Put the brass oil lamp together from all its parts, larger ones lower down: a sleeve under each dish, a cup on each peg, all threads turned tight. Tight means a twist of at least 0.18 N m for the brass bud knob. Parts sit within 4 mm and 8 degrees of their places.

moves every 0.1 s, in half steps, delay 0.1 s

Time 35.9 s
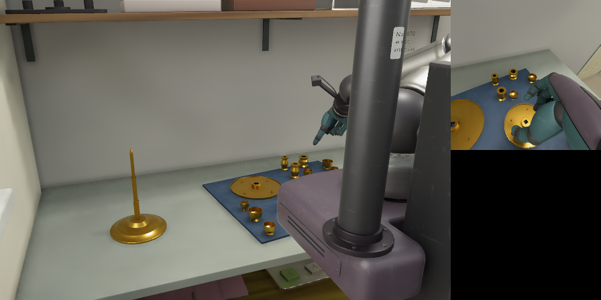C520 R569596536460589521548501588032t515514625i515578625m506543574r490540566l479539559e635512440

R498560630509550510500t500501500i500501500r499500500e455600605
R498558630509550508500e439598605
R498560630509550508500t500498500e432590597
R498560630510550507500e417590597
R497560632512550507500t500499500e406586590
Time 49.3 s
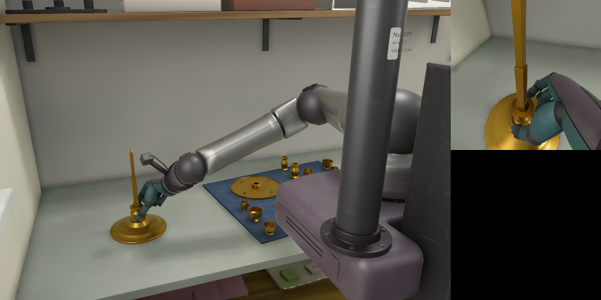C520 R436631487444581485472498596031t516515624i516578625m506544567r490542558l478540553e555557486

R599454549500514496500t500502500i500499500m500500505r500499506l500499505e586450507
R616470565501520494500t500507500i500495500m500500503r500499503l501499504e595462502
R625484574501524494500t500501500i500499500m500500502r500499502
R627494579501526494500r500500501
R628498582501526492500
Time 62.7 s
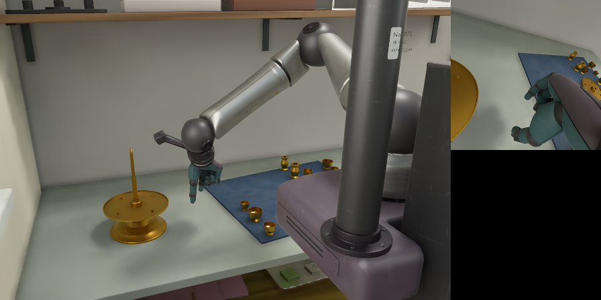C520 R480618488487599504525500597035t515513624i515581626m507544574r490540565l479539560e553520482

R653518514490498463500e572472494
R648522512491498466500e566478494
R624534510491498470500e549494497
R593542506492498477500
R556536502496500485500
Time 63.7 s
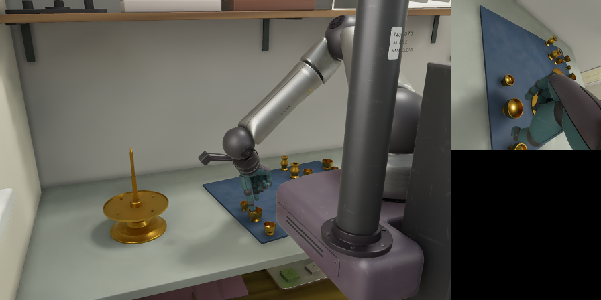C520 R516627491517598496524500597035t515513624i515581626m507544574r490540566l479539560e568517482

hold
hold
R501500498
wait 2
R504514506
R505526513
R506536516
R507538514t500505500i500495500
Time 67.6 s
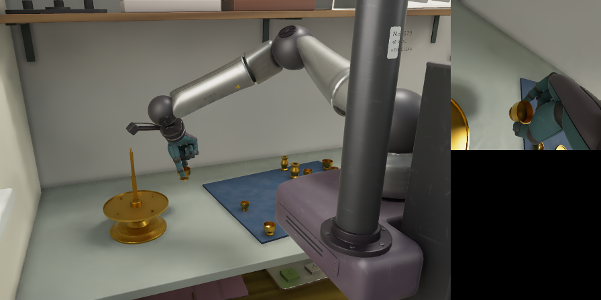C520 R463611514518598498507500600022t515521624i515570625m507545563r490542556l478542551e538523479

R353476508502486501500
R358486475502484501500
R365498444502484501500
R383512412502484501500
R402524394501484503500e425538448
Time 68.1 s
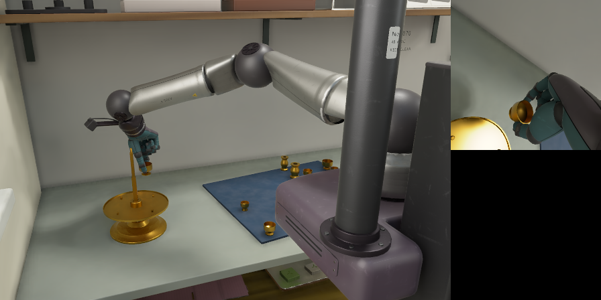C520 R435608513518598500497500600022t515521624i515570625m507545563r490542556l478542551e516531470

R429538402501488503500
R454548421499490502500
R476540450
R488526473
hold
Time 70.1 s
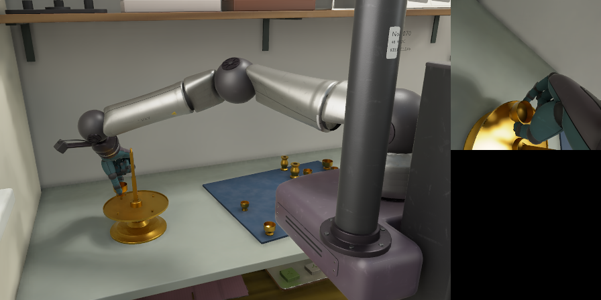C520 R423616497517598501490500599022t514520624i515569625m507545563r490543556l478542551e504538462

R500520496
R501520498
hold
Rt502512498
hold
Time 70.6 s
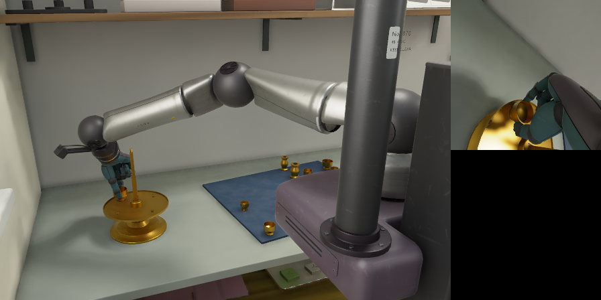C520 R422620496517598501490501599022t514520624i515569625m507545563r490543556l478542551e504540461

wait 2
Rt501509499i501492499
R503498497t500503500i500497500
R503496497t500499500i500501500
Rt500497500i500503500
R503496499t500495500i500505500
R503490499t500493500i500509500m500499505r500499502l501498502
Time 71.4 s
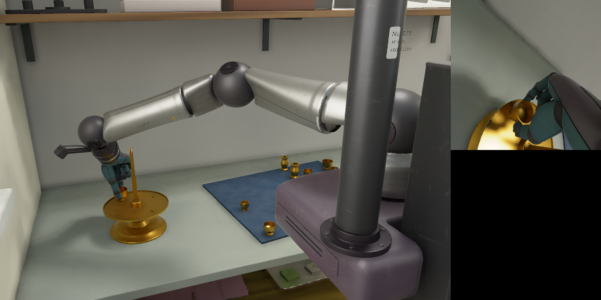C520 R422620496517598501489500599025t514519624i515572626m507545563r490543556l478542551e504540461

R504468502t500496500i500507500m500499506r500498506l500499503
R508444506502502501500m499500506r500499504l501498506
R526432525501506503500t500501500i500501500m499500506r500499503l500499504
R546434544500512504500t501499500i500501500m500500505r500500502
R575448568499518506500m500499504l500500502
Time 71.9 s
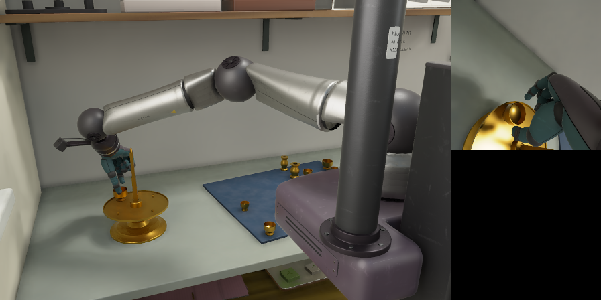C520 R423614497517599502490500600033t514513624i515580626m506544570r490541561l479540556e505536462

R598460582499522506500r500500502
R616474583499524506500r500500502
R629482580500524509500r500500502l500500502
R637492570500524509500r500500502
R643498562500524509500r500500502
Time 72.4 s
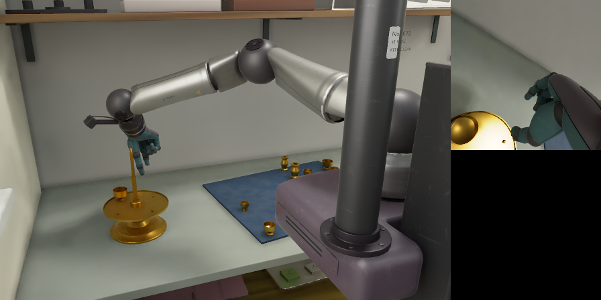C520 R440607512513599500504500600034t515513624i515580626m506543574r490541564l478540558e520528472

R647504553501524507500e614474543
R650508546501524507500
R652512542501524507500l501499500
R651514539501524507500
R651514539501524507500
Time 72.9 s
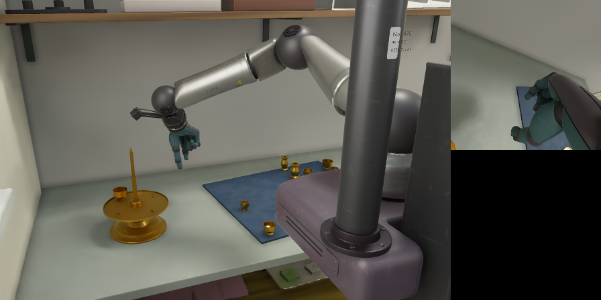C520 R467607522507600499520500598034t515513624i515580626m506543574r490541566l478539560e542522480

R651514539501524507500e611484511
R652514537501524507500e611486507
R652514537503524508500e611488500
R652514537503524508500e605488495
R652516537503524508500e602490490
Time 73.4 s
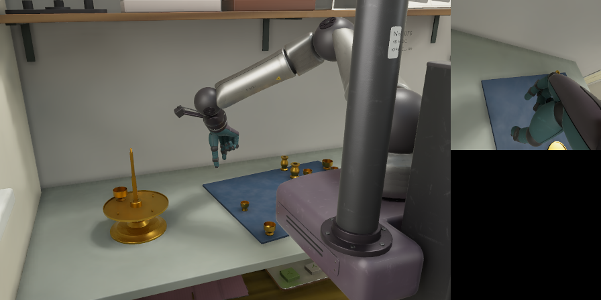C520 R496610530502600499535500594034t515513624i515580626m506543574r490541566l479539560e564518482

R651516539504524506500e600492487
R651514539504524506500e597494483
R651514539504524506500e594496480
R650514537504524506500e588498477
R650514537504524506500e587502475
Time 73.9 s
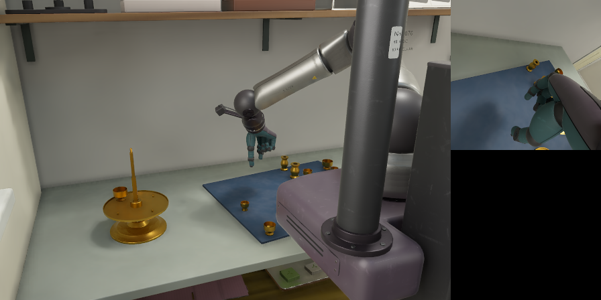C520 R524614538497600502549500587034t515513624i515580626m506543574r490541566l479539560e583516480

R649514539504524506500
R649516539506524507500
R649516539506524507500
R650514537506524507500e571514472
R650514537506524507500
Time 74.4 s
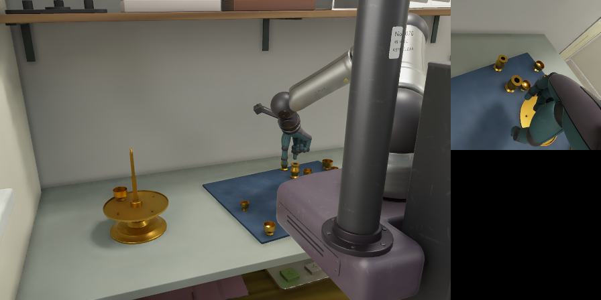C520 R550616545494600505561500579034t515513624i515580626m506543574r490541566l479539560e599516475

R650514537507524505500
R647516538507524505500
R645518537507524505500e552526477
R642522535507524505500e548532479
R621532528505520504500e539538486
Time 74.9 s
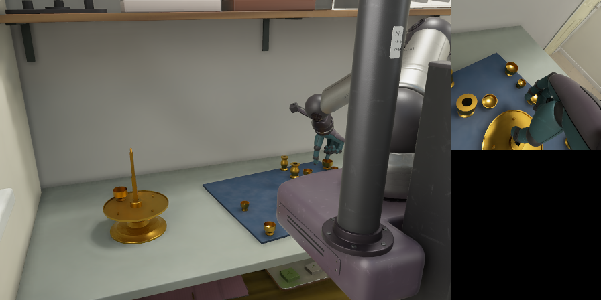C520 R581620554490599510574500567034t515513624i515580626m506543574r490541566l479539560e611519469

R592542520504516502500e526544496
R554536512e513534501
hold
hold
hold
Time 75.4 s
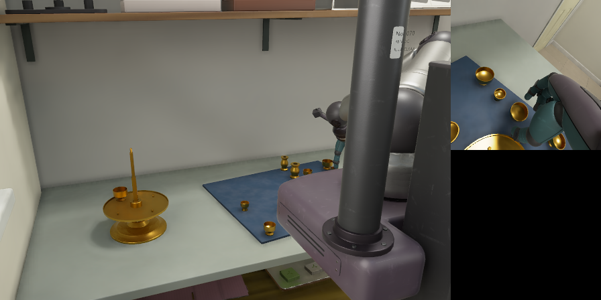C520 R598626559490599513580500559034t515513624i515580626m506543574r490541566l479539560e616526468

hold
R499498497
hold
R497498497
R495498496
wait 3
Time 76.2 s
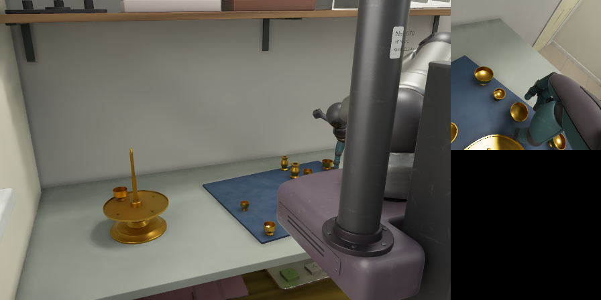C520 R598627559490599514581500559034t515513624i515580626m506543574r490541566l479539560e616526468

hold
R506512501
R512526503
R515536505
R512538503502500501500t500505500i500495500
R508536501
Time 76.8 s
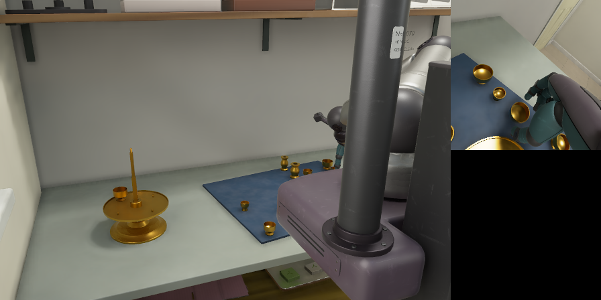C520 R599631559490599514580500559034t515513624i515580626m506543574r490541566l479539560e616528469

R504532500t500505500i500495500
R503522499t500504500i500494500
Rt500504500i500494500
Rt500504500i500494500
Rt500504500i500493500
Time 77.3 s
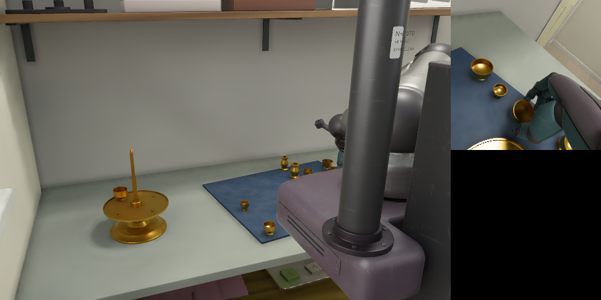C520 R600636560490598514581500559023t515519625i515572626m506543574r490541566l479539560e616532470

Rt500503499i501495499
Rt500507499i501492498m500500498r500500498l500501498
Rt501512498i502488497m500500497r500500497l501500497
Ri501489497m500500497
Rt501513497i501488497m500500497r500500497l501500497
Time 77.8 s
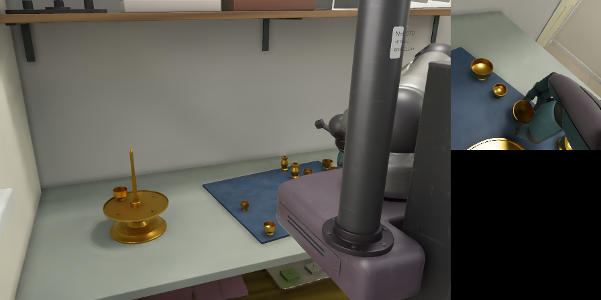C520 R600636560490598514581500559021t515520624i515570625m506543572r490541564l479539557e616532470

Rm500500497r500500497
Rt501513498m500500497l500500498
Rt501512498m500500497r500500497l500500498
R499492497
R497466497m500500497r500501497l500501498
R490438493
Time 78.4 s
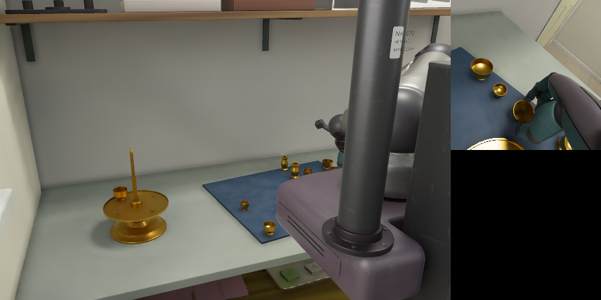C520 R600636560490598514581500559021t515520624i515569625m506543567r490540559l479539554e616532470

R468420479500496500500
R438422462500492500500m500501498r500501498l500501499e499438482
R407440444500490500500e492444488
R385460433500488500500e485454495
R373474425500486500500t501513498m500501499r499501499l500501499e474462504
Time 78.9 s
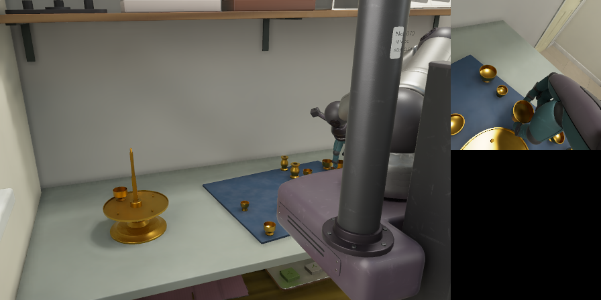C520 R595625557489598514579500561022t515520624i515569625m506544564r490542557l479541552e616523467

R368480423500484500500e467468510
R367482420500484500500e464472513
R365482420498484499500e461474516
R366484418498484499500e456482520
R365484420500484500500
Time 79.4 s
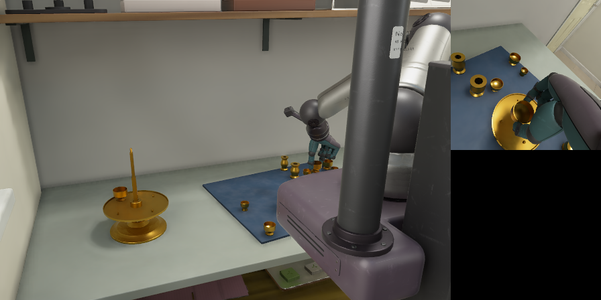C520 R568620541488598513573499569022t515520624i515569625m506545563r490543556l478542551e610516468

R367484420500484500500
R367484420500484500500
R367482420499484502500e431496529
R367482420499484502500e428502530
R367484420500486500500e423506532
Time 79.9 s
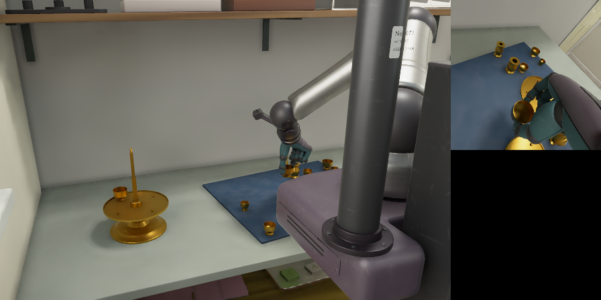C520 R545617528487598512566499575022t515520624i515569625m506545563r490543556l478542551e599513473

R367484420500486500500e417506531
R367484420500486500500e408508530
R367484420500484500500e404508526
R369484421500484500500e398510523
R367484418498484499500e395512520
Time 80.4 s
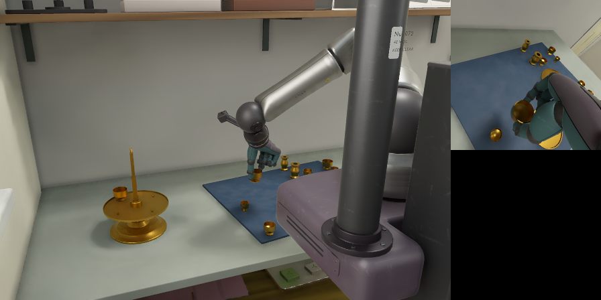C520 R517614511486598511557499582022t515520624i515569625m506545563r490543556l478542551e583514479

R369484421500484500500e393512515
R367484419499484502500e388516508
R367484420499484502500e385516503
R369484419500484500500e383516497
R369482421500486500500e379520491
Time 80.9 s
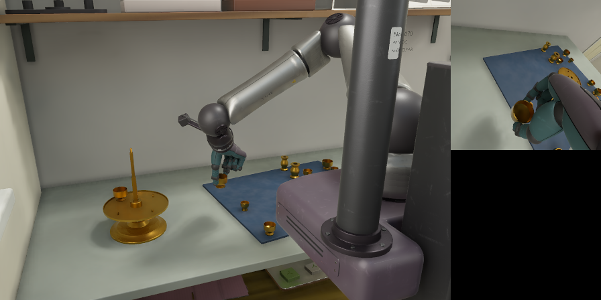C520 R491611496485598509548500588022t515520624i515569625m506545563r490543556l478542551e562517482

R369484419500486500500
R370486417499486502500
R372486414499486502500
R375488411499484502500
R376492409500482500500e389528460
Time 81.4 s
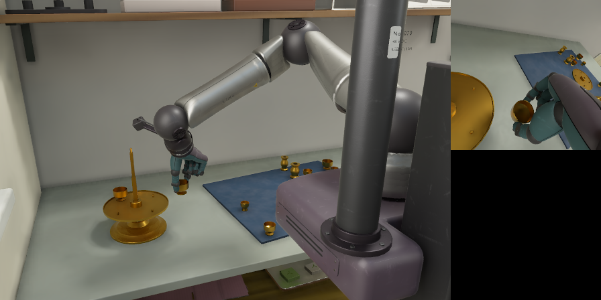C520 R465609481484598507540500592022t515520624i515569625m506545563r490543556l478542551e539520479

R373498421500482500500
R369504441500482500500
R370512483500482500500
R378522519499482502500
R404538539501486503500
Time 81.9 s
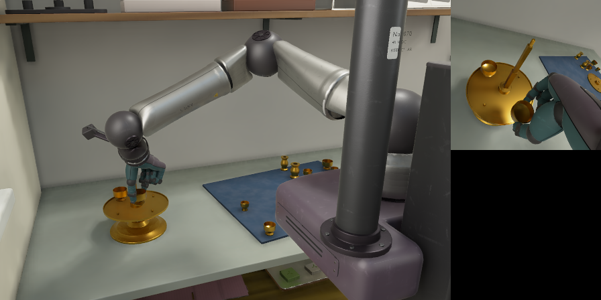C520 R440609468484599505529500596022t515520624i515569625m506545563r490543556l478542551e518525470

R435548539501490503500
R467540527
hold
R498508506
hold
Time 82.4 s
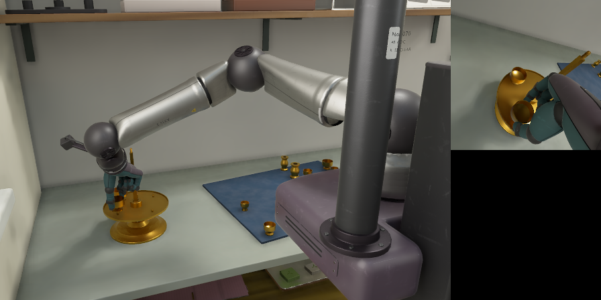C520 R427616473483599504523500597022t515520624i515569625m506545563r490543556l478542551e511533467

hold
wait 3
R506498501
hold
hold
hold
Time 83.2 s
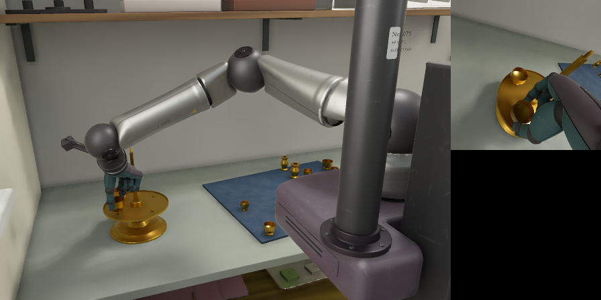C520 R427616474483598504522500597022t515520624i515569625m506545563r490543556l478542551e511533467

hold
R503506499
R500514500
R500520500
R500520500
hold
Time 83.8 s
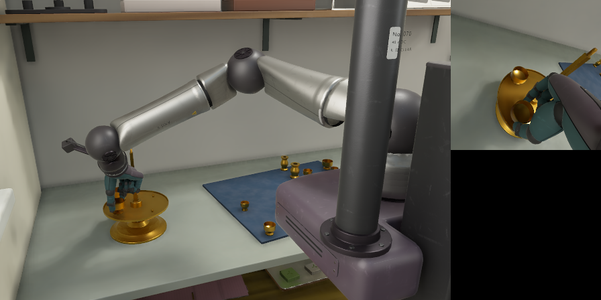C520 R426618474483598504523500597022t515520624i515569625m506545563r490543556l478542551e511534467

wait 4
Rt501509498i501492498
R503498499t500503500i500497500
R503496499t500499500i500501500
Rt500497500i500503500
Rt500495500i500505500
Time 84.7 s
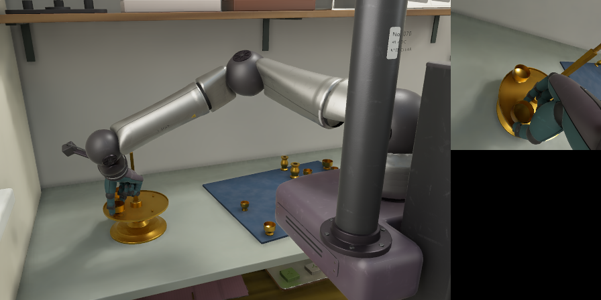C520 R426620474483598504522500597024t515519624i515570626m506545563r490543556l478542551e510535466

R503490499t500493500i500509500m500499505r500500503l501498502
R503468497t500496500i500507500m500498507r500499504l501497503
R509446495t500499500m500499508r500498507l500499504
R523436482500502500500m500500506r500499504l500499503e518466508
R545442467500506500500t500499500i500501500m500500505r500500504
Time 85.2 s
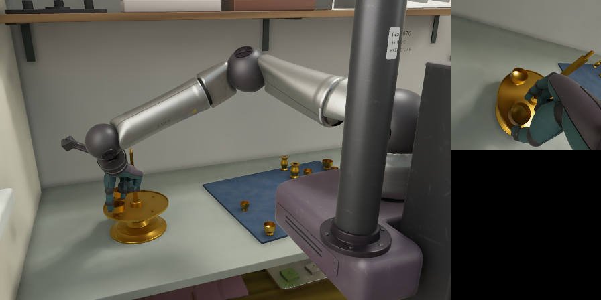C520 R426616474483598504522500597033t515513624i515579625m506543569r490541560l478539554e511533467

R576452455501510503500t500499500r500500502l501500502
R606464457501514503500r500500502l501500502
R626474485501516503500r500500502
R635484521501518503500l500500502e592466544
R632494557501518503500
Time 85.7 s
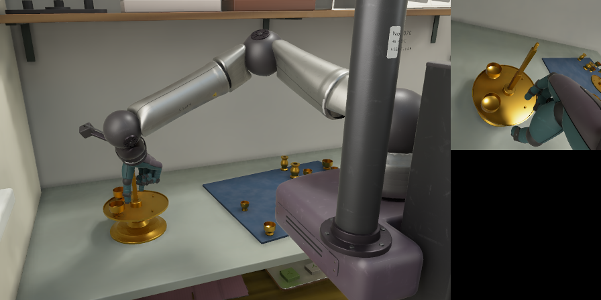C520 R443607468482598506529500596034t515513624i515580625m506543574r490541565l479539557e519524471

R627500579500518504500r500499501l500500502
R623504588501516503500
R621506592501516503500e615480532
R621510592501514503500e614488528
R621510594501514503500e617488522
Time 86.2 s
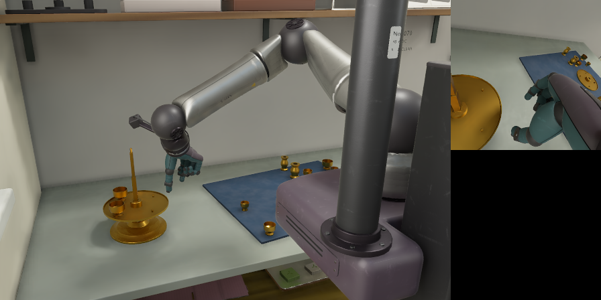C520 R466608484480598509540500592034t515513624i515580625m506543574r490540566l478539560e540519479

R621512594501512503500e615488515
R621512594503514503500e610490508
R621512594503514503500e608492503
R621512594503514503500e607492499
R621512594501514503500e605492493
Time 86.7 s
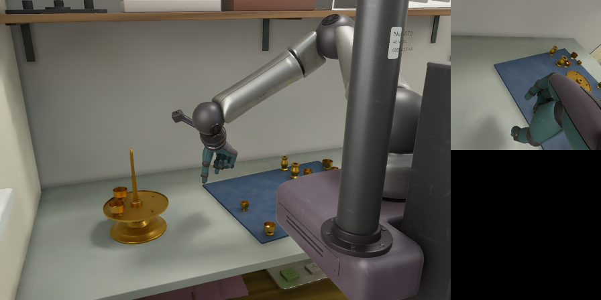C520 R489610502479597512548500588034t515513624i515580625m506543574r490540566l478539560e562517482

R621512594501514503500e601496489
R621512594503514503500e595498487
R621510594503516503500e590500484
R621510594504516502500e586502483
R621512592504516502500
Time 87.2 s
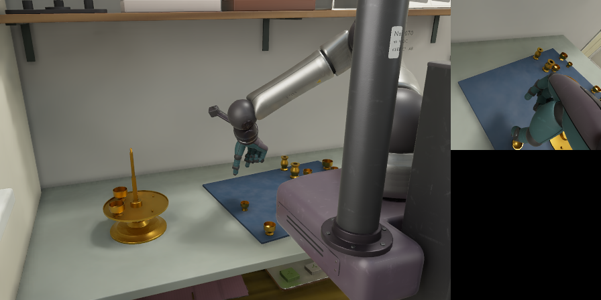C520 R509612519478597514555500583034t515513624i515580625m506543574r490540566l478539560e582516480

R619512593504514502500
R619512593503514503500
R619512593503514503500e563514481
R619512593503514503500e557518483
R621512592503514503500e552522486
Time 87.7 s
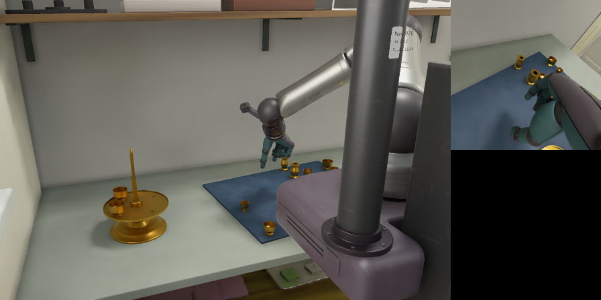C520 R532615537478596518563500578034t515513624i515580625m506543574r490540566l478539560e595517476

R619512593504514502500e544524489
R619512593504516502500e539528491
R619512593504516502500e533534495
R619512593503516503500
R619512593503514503500
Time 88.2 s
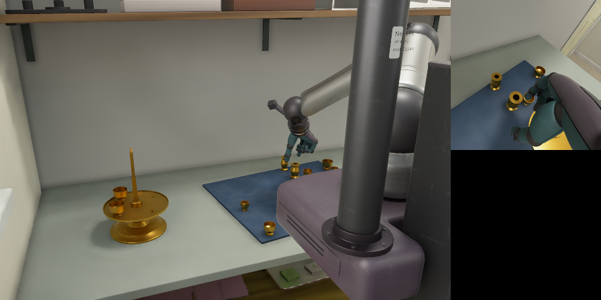C520 R554618556478595521570500571034t515513624i515580625m506543574r490540566l478539560e604522474

R617512592504514502500
R618512590504514502500
R618514590504514502500e507556509
R614516589504514502500e502564512
R594530574504512502500
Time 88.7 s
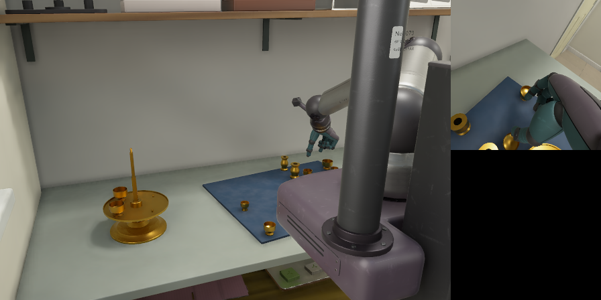C520 R579621576479595525577501564034t515513624i515580625m506543574r490540566l478539560e607529475

R572540555504510502500
R541536531
R520522513
hold
hold
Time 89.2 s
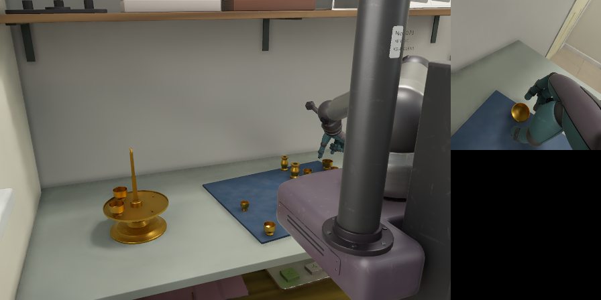C520 R591627585479594527580501560034t515513624i515580625m506543574r490540566l478539560e606540477

hold
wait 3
R495498496
hold
hold
hold
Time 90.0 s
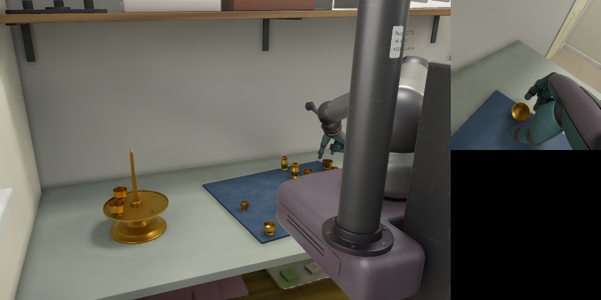C520 R590627585479594528580500559034t515513624i515580625m506543574r490540566l478539560e606540477

hold
R506512502
R510524507
R512536507
R511536505t500505500i500495500
R508536501
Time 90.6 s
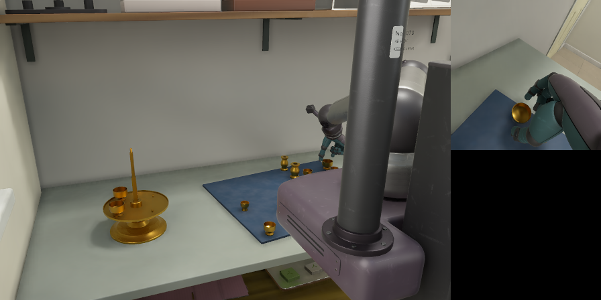C520 R592631586479594527580500559034t515513624i515580625m506543574r490540566l478539560e605542477

R506530501t500505500i500495500
R503522499t500504500i500495500
Rt500504500i500495500
Rt500504500i500495500
Rt500504500i500494500
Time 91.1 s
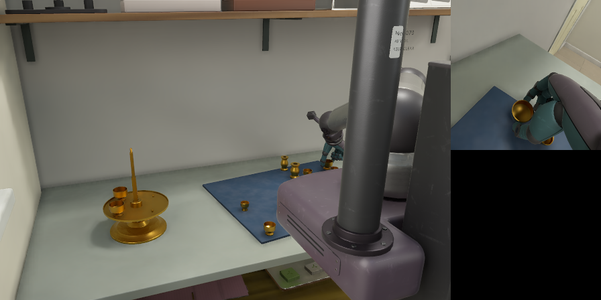C520 R593636587479594528580500559024t515519624i515573625m506543574r490540566l478539560e604547478

Rt500501500i500498500
Rt500505499i501495499m500500499r500500499l501500499
Rt500509498i501491498m500500497r500500497l501500497
Rt501512497i502488497
Rt501511498m500500497r500500497
Rt501512498i502488497m500500497r500500497l501501497
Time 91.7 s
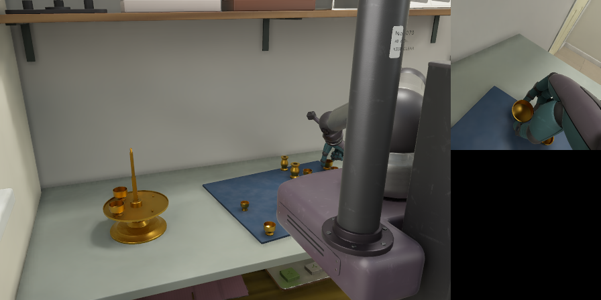C520 R593636587479594528580500559020t515521624i515570625m506543571r490540563l479539557e604547478

R499498497m500500497
Ri501488498m500500497r500500497
R499494497m500500497r500501497l500500498
R495466496
R490436493i501488497m500500497r500501497l500500498
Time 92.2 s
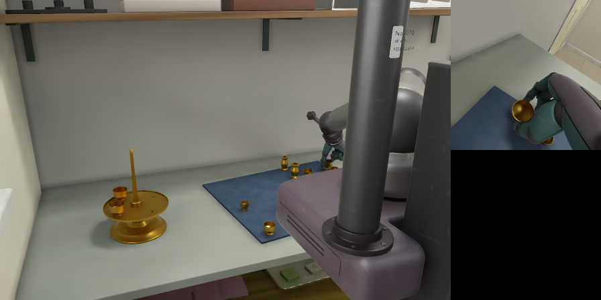C520 R593636587479594528580500559020t515521624i515570626m506543567r490540559l479540554e604547478

R466416479500496500500
R437418460500494500500
R405434442500488500500m500501498r500501499l500501499e507426488
R385452428500486500500e502438490
R372466423500484500500
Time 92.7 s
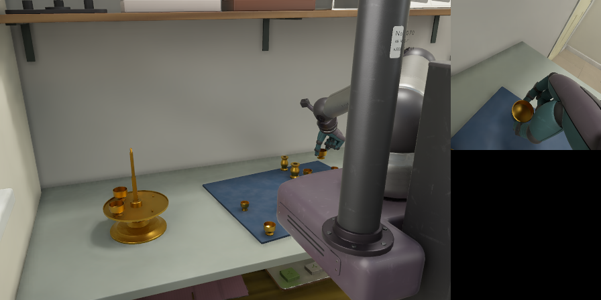C520 R583622581478594527578500562021t515521624i515570625m506544563r490541557l479541552e606535476

R368472418500484500500m500501499r499501499l500501499
R366476418500484500500
R366476418500484500500e472462505
R366476418498484499500e466468507
R366476418498484499500e463474510
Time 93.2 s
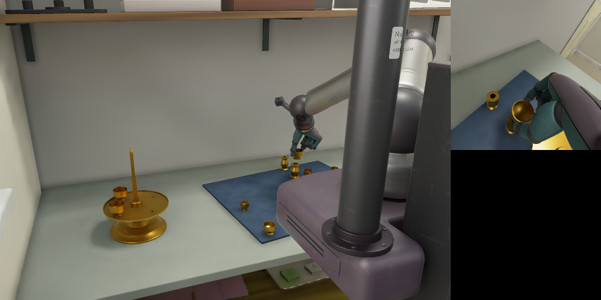C520 R557617566476594525571500570021t515521624i515570625m506545562r490542556l478542551e604525475

R365476420500484500500e458478512
R366478418500484500500
R366480418500484500500
R366480418500484500500
R366484418500484500500e436490518
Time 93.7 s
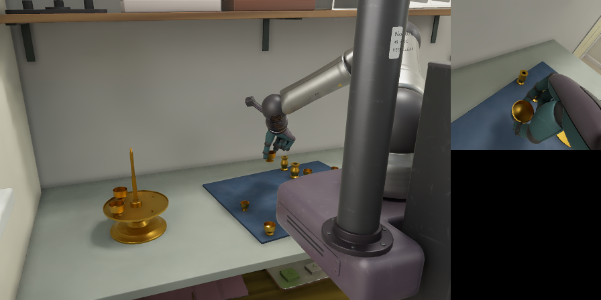C520 R534614552474594522565500576021t515521624i515570625m506545562r490542556l478542551e596520477

R366486418500484500500e433498519
R366488418500484500500e428502519
R366490418500484500500e420506520
R366494418499484502500e414506517
R366496418499484502500e410510516
